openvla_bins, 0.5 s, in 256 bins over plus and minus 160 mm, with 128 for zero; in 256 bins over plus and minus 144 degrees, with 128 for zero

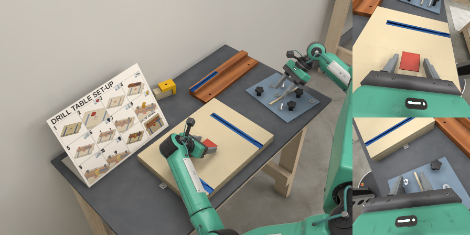R 439 -115 1601, -56 72 40, -36 -65 67, 46. L 115 102 1471, 62 1 79, 69 48 -54, 70. Base. Camera 2013, -7 -69 -72

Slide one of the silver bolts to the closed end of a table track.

146 147 118 132 141 125 107 83 132 75 126 119 119 162 128 128 128
